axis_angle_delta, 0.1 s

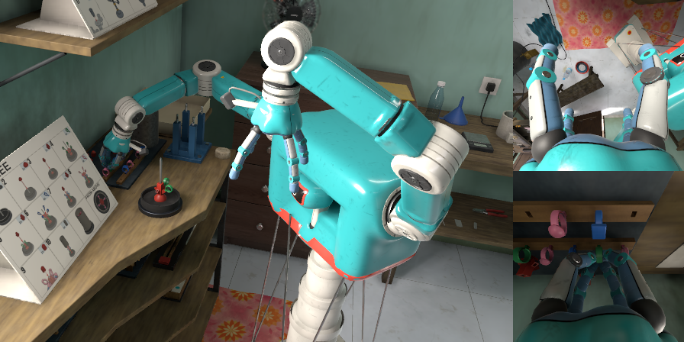R 482 -574 863, 27 -24 -93, 96 9 25, 3, tips 0 -8 123, 8 0 124, 0 9 124, -9 0 123. L 413 204 1260, 0 0 -100, 0 -100 0, 126, tips 0 73 123, 73 0 123, 0 -73 123, -73 0 123. Base. Camera 864 817 1679, -49 -72 -49, -85 51 10

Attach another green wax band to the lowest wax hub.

right position: 0.0 0.1 1.2; rotation: 0.98 0.19 0.00 0.5; gripper: 0.0; thumb: 0.0 0.6 -0.3; index: -1.1 0.0 -0.6; middle: 0.0 -1.0 -0.5; ring: 0.8 0.0 -0.4
left position: 0.0 0.0 0.0
